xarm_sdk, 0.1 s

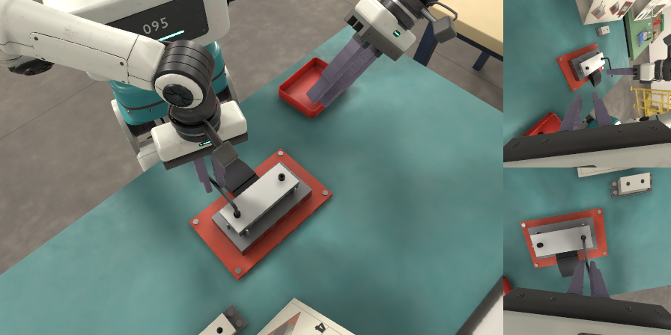R 440 -26 96, 1 -4 -100, -4 -100 4, 13. L 408 207 165, 0 -70 -71, 0 -71 70, 26. Base. Camera 750 -60 655, -47 17 -87, 43 90 -6
right.set_servo_cartesian([439.7, -26.3, 96.3, 177.9, -0.8, -2.5])
right.set_gripper_position(86)
left.set_servo_cartesian([408.5, 207.2, 165.4, 135.2, -0.1, 0.1])
left.set_gripper_position(172)
base.move(0.0, 0.0, 0.0)

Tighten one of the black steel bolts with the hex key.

right.set_servo_cartesian([432.0, -10.3, 95.3, 180.0, -0.1, -0.2])
right.set_gripper_position(59)
left.set_servo_cartesian([407.7, 210.1, 165.3, 135.0, -0.1, 0.1])
